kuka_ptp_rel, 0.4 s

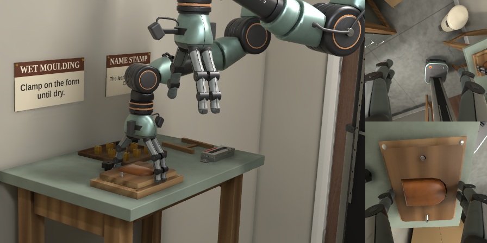R joints 17 -4 59 -4 -76 -118, 493 -202 36, 0 0 -100, -50 87 0, 122, tips 0 -71 145, 12 68 146, -12 68 146. L joints 33 -3 83 -3 -116 90, 569 215 295, 0 0 -100, 0 -100 0, 126, tips 0 75 145, 12 -74 147, -12 -74 147. Torso joints 945. Base. Camera 1044 1165 469, -43 -88 -20, -90 43 5

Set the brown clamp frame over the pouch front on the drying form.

R: PTP_REL {A1 -0.36, A2 -0.08, A3 1.60, A4 -0.07, A5 -1.25, A6 -0.06}
R: GRIP(126.1)
R: SET_thumb({thumb_x 0.0, thumb_y -8.9, thumb_z -2.9})
R: SET_index({index_x 0.0, index_y 9.5, index_z -2.4})
R: SET_middle({middle_x 0.0, middle_y 9.5, middle_z -2.4})
